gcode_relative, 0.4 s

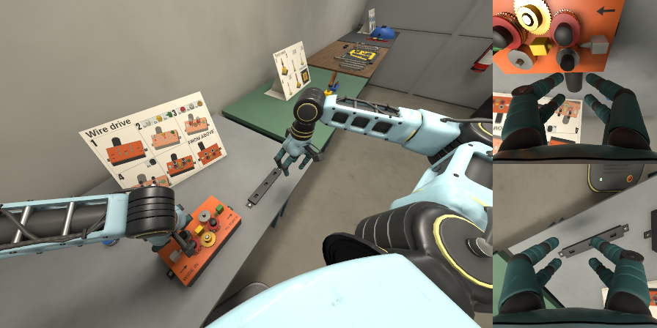R 372 -350 151, 0 0 -100, 1 100 0, 44, tips 18 -30 131, 19 30 131, -19 30 131, -19 -29 131. L 367 61 122, 32 12 -94, -36 93 0, 31, tips 18 23 131, 19 -24 131, -19 -23 131, -19 23 131. Base. Camera 122 -41 573, 58 -32 -75, -48 -88 0

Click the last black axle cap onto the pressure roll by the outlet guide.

T1 G91 G1 X0.0 Y0.3 Z0.1 A0.0 B0.0 C0.0 S43.6
T2 G91 G1 X10.5 Y53.6 Z2.0 A-0.2 B0.1 C-15.7 S31.2
T2 M100 (ring) 0.0 0.9 0.1
